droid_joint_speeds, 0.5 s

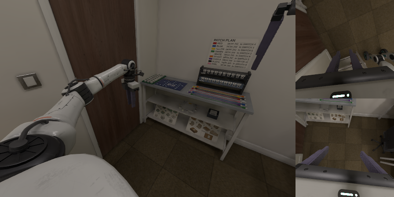R joints 130 -8 -90 36 -76 99 -141, 563 35 520, 40 6 -91, 14 -99 0, 128. L joints 72 69 -56 60 -105 102 -13, 457 611 187, 0 1 -100, 0 -100 -1, 36. Torso joints 392. Base. Camera 131 68 586, 57 65 -50, 75 -66 0

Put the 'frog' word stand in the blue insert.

[-0.01, 0.00, 0.00, -0.02, 0.00, 0.00, -0.01, 0.00, 0.01, -0.01, 0.00, -0.01, -0.01, 0.00, 0.00, 0.72, 0.000, -0.291, -0.017, 0.224]
